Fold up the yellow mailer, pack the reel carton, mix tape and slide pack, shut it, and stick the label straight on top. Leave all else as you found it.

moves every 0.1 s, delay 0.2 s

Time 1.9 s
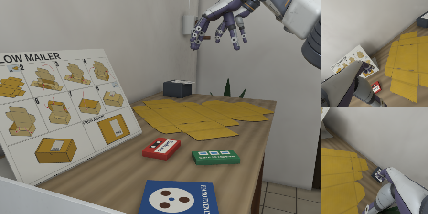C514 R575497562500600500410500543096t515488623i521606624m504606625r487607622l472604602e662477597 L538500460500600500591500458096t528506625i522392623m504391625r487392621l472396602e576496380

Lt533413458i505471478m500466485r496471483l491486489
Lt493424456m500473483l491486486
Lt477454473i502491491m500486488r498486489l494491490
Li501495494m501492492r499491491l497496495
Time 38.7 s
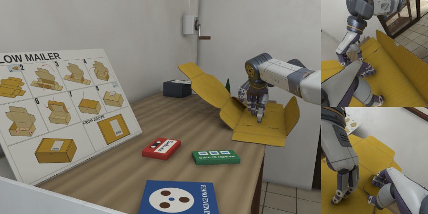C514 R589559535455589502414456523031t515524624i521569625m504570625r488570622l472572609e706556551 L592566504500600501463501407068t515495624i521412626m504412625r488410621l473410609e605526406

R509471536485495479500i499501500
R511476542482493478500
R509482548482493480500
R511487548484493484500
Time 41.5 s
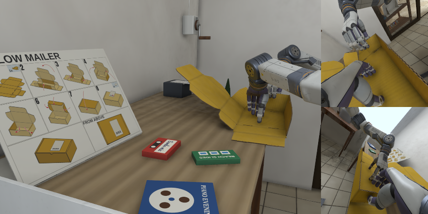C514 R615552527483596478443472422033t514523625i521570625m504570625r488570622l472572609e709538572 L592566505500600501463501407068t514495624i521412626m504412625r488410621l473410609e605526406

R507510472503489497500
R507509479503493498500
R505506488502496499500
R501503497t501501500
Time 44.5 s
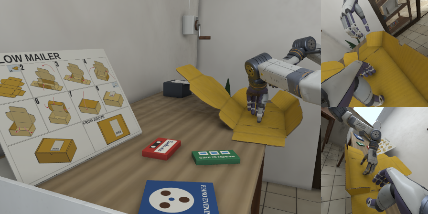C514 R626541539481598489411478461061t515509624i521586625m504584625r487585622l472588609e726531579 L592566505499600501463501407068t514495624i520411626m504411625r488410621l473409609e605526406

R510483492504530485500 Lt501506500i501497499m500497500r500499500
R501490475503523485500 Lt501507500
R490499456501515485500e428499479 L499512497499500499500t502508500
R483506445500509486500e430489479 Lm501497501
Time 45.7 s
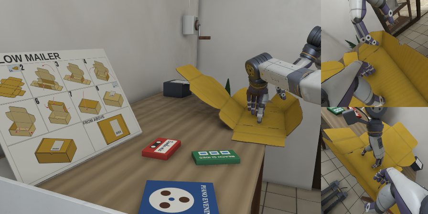C514 R627553515517598498403517514071t515504624i521590625m504590625r487590622l472590609e694529572 L592566505499600501463501407079t516502624i521408625m504408625r487408621l473408608e605526406

R472520512 Lt500491501i500505501m500502501
R481518508e500509494 Lt500485502i500507501m500504501
R491519504t500502501 Lt500486501
R497515501t500502501 Lt500485501i500507500
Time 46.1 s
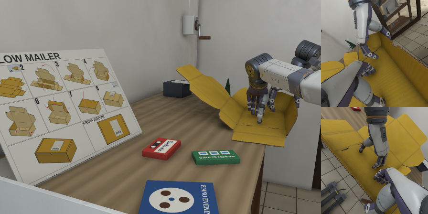C514 R618561519517598498403517514073t515502624i521590625m504590625r487590622l472590609e693531570 L592566505499600502463501407078t515502624i521409625m504408625r487408621l473408608e605526406

R498510501t500503501 Lt500480500i500509500m500506500
R499510501 Lt501483500i500507500
Ri501502500 L499508499t501486500i500503500m500504500
Rm501503501 L499488497501499498500t501491500i500501500m500500501
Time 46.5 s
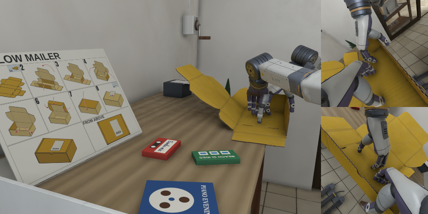C514 R616564519515599498402515514069t515504625i520588625m504588625r487590622l472590609e694533570 L592566504499600501463500407069t514496625i521413625m504411625r487408621l473408608e605526406

R500509501i501504501 L498465494503496498500t501495500i500499500m500498500
Rm501505501 L495444489505492497500t500509500i500494500m500496500
Ri501506501 L494443482504488496500
Rt499501499i501507499m500505500 L491457471501481494500
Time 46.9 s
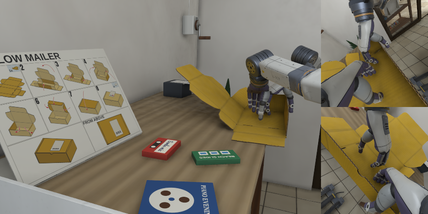C514 R616564520514599498402514514068t515504625i521586626m504588625r487590622l472590609e695533570 L591554502501600504468504405064t515490625i521412626m504410625r487408621l473408608e603522402

Ri501507499m500505500 L488475462499474493500t500503499
Ri501508499 L486486455497470492500e506489451
L487491455497470491500e509489452
Rt500499500i501509499 L486491455497469491500
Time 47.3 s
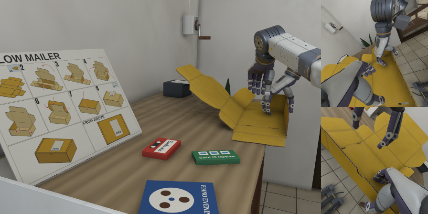C514 R616564520514599498402514514068t515505624i521587625m505589625r487590622l472590609e695533570 L588541488508600505500505400074t515498624i521409626m504408625r487408621l473408608e603518387

Rm499505501 L487493458497471492500
Ri501509500 L491496472498481495500
Ri501509500m499505501
Rt500500501
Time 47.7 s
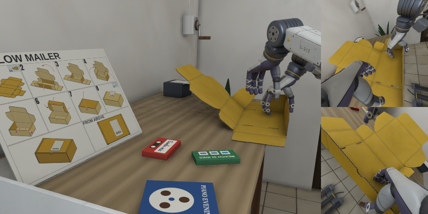C514 R616564520514599498402514514070t515504624i521589625m504589625r487590622l472590609e695533570 L584537473515599506534501406074t515498624i521409626m504408625r487408621l473408608e607514371

Ri501509499 L497502502
hold
hold
Ri501506499m500503500r500497500l500499500 L479506494501491496500t500490500i500508500m500508500r500509500l500509501
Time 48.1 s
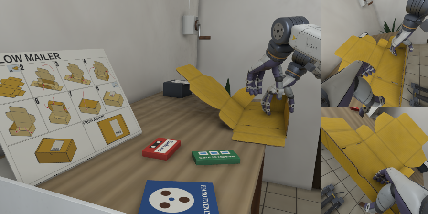C514 R616564519514599498402514514071t515503625i521589626m504590625r487590622l472590609e695533570 L584537472516599507537500407074t515498624i521409626m504408625r487408621l473408608e607514371

Rt500505500i500499500m500499500r500495500l500496500 L459511487502483493500t500487500i500511500m500512500r500512500l500512501
Rt501509500i500496500m500497500l500497500 L447514481502478492500t500487500i500511500m500512500r500512500l499512500
Rt501510500 L446514481502477492500t500488500i500511500m500512500r500512500l499510500
Rt500506500i500496500m500496500r500497500l499500499 L447513483502477493500t500494500m500507500r500507500l500502500
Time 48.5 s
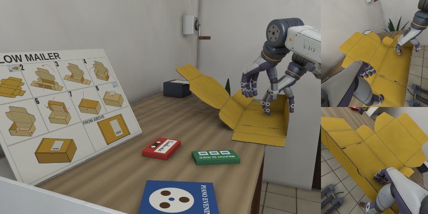C514 R616564520514599498402514514066t515507625i521587625m504588625r488586622l473584611e695533570 L572540468521597512553499415052t515486624i521419626m504419625r488419621l473420609e608514370

Ri500496500m500496500r500495500l499498498 L448514486502478493500t501493499m500502499r500505500l500503500
Rm500496500r500494500l499498498 L452520496500483493500t500499500i500505500m500504500r500504500l500503500
Rt500499500 L459526510499488493500t500498500
L472531525498493494500t500495500i500505499m500502500
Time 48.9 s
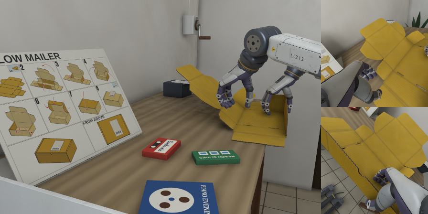C514 R615564520514599498402514514058t515512625i521586625m504584625r488581622l473580610e695533570 L552546463527594521575493434036t515478624i521427626m504426625r488427622l472425609e607515374

Rt500498500i500497501 L483531532498497496500t502480495i500511497m500504498
L496529535498500498500t500497500i500502500m500502500
L505524533499500499500t499505501i500496501m500500501e497507524
Rt500499500i500498500 L517511520502499498500e502506502
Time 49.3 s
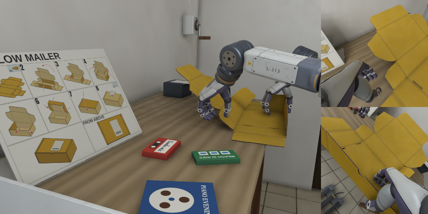C514 R615564520514599498402514514059t515510625i521586625m504583625r488579622l472580609e695533570 L544556472532592521578487439019t516467622i521436624m504430624r488429621l472427609e603519389

L525496505505499498500e506504481
R503509500500500496500 L532487494505499500500
L534486492503499503500
L532488496502498506500
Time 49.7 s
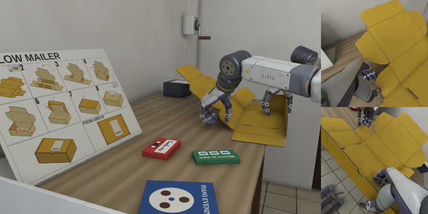C514 R615564520514599498402514514061t515509625i521586625m504583625r488579622l472580609e695533570 L552558478534591524578487439031t515476624i521430625m504430626r488429621l472427609e605520385

L528490501501497509500
L526492509501497512500i501501500
L522493515500496514500
L520496523499496516500i501502500
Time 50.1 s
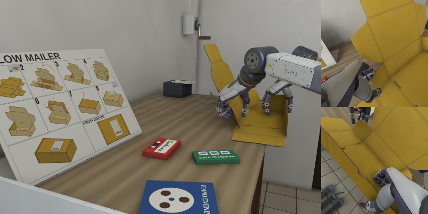C514 R615564520514599497402514514061t515509625i521586625m504583625r488579622l472580609e695533570 L563553476523593527581497441032t515476624i520429626m504430626r488429621l472427609e609521375

L516500529499495519500
L512507536500495521500
L507514539501495523500
L502523537503495523500
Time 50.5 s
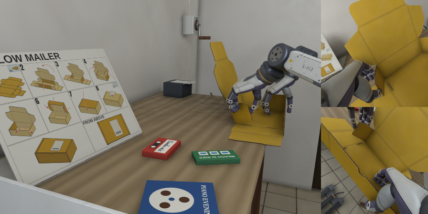C514 R615564520514599498402514515061t515509625i520586625m504583625r488579622l472580609e695533570 L570552486496596528583519448032t515477624i521431625m504430626r488429621l472427609e609526380

L500527532504496522500i500499500
L500521520503498515500
L498508507500500506500i500498500
L492490492498501492500
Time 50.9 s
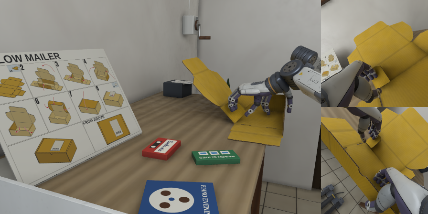C514 R615564520514599498402514515061t515509625i520586625m504583625r488579622l472580609e695533570 L571559498470590531578542453031t515477624i521431625m504430626r488429621l472427609e614538389

L486478480496503481500e480466486
L479472470496505474500e478456478
L474475463497507472500e483457475
L472482460499507474500e491466477
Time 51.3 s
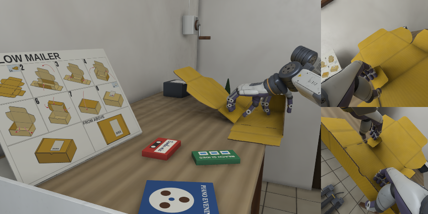C514 R615564520514599498402514515061t515509625i520586625m504583625r488579622l472580609e694533570 L567554492487595529582526449032t515477624i521430625m504430626r488429621l472427609e609528385

L474486459501507478500e497475477
L496495459499509491500e507485468
L521503457497511504500e518491454
R504508500 L539509457496513513500e527492445
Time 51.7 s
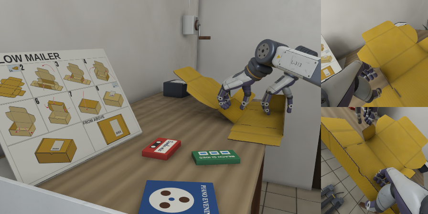C514 R615564520514599498402514515061t515509625i520586625m504583625r488579622l472580609e695533570 L560548476516595527580503441032t515477624i521429625m504430626r488429621l472427609e607518375

L543510457496513515500e531488444
L546509464498513516500
L552509471500513517500
L558508480502513517500
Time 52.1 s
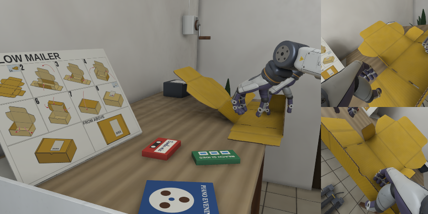C514 R615564520514599498402514515061t515509625i520587625m504583625r488579622l472580609e695533570 L575551459501598521567515427032t515477624i521429625m504430626r488429621l472427609e618513353

L557507488503511516500
L543505507503505510500
L523502525501497504500
L509501534500493500500
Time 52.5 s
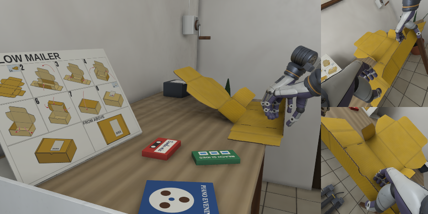C514 R616564520514599498402514515062t515509625i520588625m504583625r488579622l472580609e695533570 L596553454483595526552531420032t515477624i521429625m504430626r488429621l472427609e629509341

L502500530500494500500i500501500
L491501523500504500500
L481501518499515500500
L477501516499522499500
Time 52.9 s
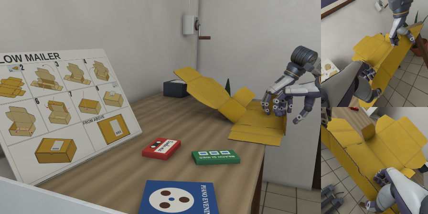C514 R616564520514599498402514515061t515509625i520587625m504583625r488579622l472580609e695533570 L598553466482595525555531423032t515477624i521430625m504430626r488429621l472427609e624521351

L481500516500525499500
L486500518501526500500
L489499520501526500500
L493500524500525500500t501498500
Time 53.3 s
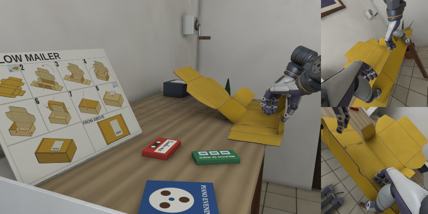C514 R616564520514599498402514515061t515509625i520587625m504583625r488579622l472580609e695533570 L591554472491595529528530409033t514478624i521430625m504430626r488429621l472427609e617516356

L497500528499526500500t501497500
L504500530498526500500
L510500530498526500500t502496500
L517500528497523500500t502496500e485504536
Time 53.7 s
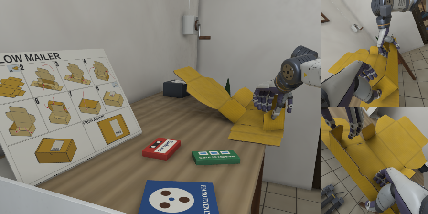C514 R615564520514599498402514515061t515509625i520587625m504583625r488579622l472580609e695533570 L590554482501596529495529404034t514479625i521430625m504430626r488429621l472427609e610516367

L522500525496519500500t502496500e487501532
L526501520495514501500e490499524
L525502514496509501500
L516501507497505501500t501497499
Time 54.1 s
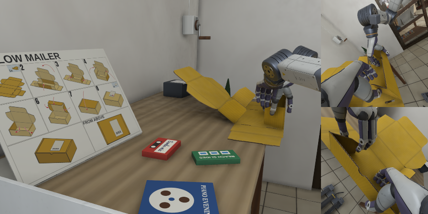C514 R616564520514599498402514515061t515509625i520587625m504583625r488579622l472580609e695533570 L599554491507597523469524408032t515477625i521430625m504430626r488429621l472427609e605517380

L504501502499501500500
L488502496502496499500
L474504489504491498500
L465499477505482499500t501500500
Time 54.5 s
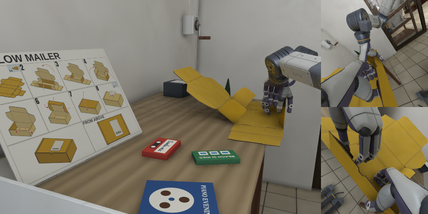C514 R616564520514599498402514515061t515509625i520587625m504583625r488579622l472580609e695533570 L602554493508597521467522408029t515474624i521430625m504430626r488429621l472427609e604517382

L464493468505474499500t500501500
L467489461505469500500t500502501
L472487458504471500500e520480452
L483481459506487500500t499502500e520480458
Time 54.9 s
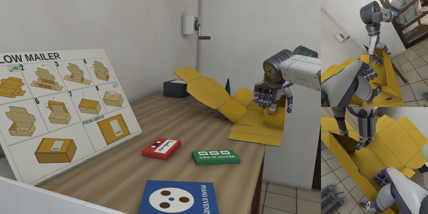C514 R615564520514599498402514515061t515509625i520587625m504583625r488579622l472580609e695533570 L590552484503596528491528404029t516474624i521430625m504430626r488429621l472427609e609515368

L492474461508504500500
L496470462510515500500
L497471465510516500500
L498480478507512500500
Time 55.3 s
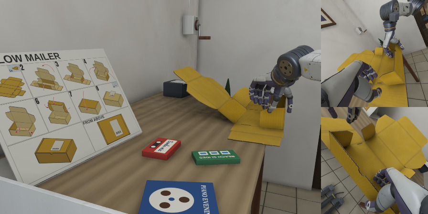C514 R616564520514599498402514515061t515509625i520587625m504583625r488579622l472580609e695533570 L584544468499593537504537407032t515477624i521430625m504430626r488429621l472427609e617509353

L499491491
hold
hold
hold
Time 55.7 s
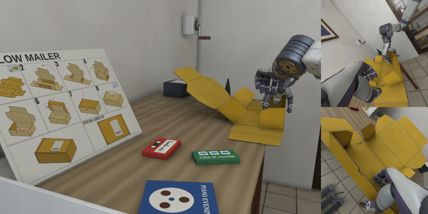C514 R616564520514599498402514515061t515509625i520587625m504583625r488579622l472580609e695533570 L583537460504590544491544411032t515477624i521430625m504430626r488429621l472427609e619508350

hold
hold
L499502501
hold
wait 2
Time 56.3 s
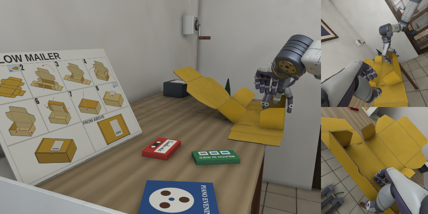C514 R616564520514599498402514515061t515509625i520587625m504583625r488579622l472580609e695533570 L583537461504590544491544411032t515477624i521430625m504430626r488429621l472427609e619508350

Li500499500
Lt515495501i500489501m500495501r500499500
Lt540475492i502464497m500474504r499488502l499496500
Lt550455477i504441482m500450499r498467501l495482497
Lt535441461i505444474m500430479r496443488l491466489
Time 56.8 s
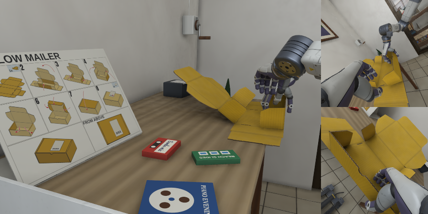C514 R616564520514599498402514515061t515509625i520587625m504583625r488579622l472580609e695533570 L583537461504590544491544411037t533470624i522415626m504421628r487426622l472426609e619508350

Lt500441457m501446474r496443476l491463482
Lt489462470i502485486r497463477l494473483
Li501495495m501492491
Lt493495497i500497496m500497496r500494494l498493494
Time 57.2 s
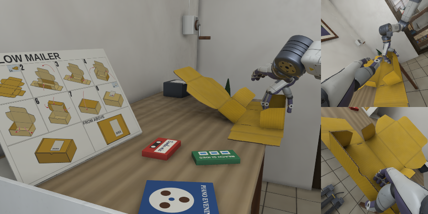C514 R616564520514599498402514515061t515509625i520587625m504583625r488579622l472580609e695533570 L583537461504590544491544411031t563401577i526359600m504350606r483361603l462386593e619508350

Rm500501501 L497502502499500498500l499495495
Rt500498500i501499501m500503501r500504500l500503500 L485509510496500488500i500498498
Rt500495500i501503501m500506500r500510500l500509500 L472517518493499477500i500498497
Rt500493500i501505501m500508500r500513500l500510499 L463522525491499470500
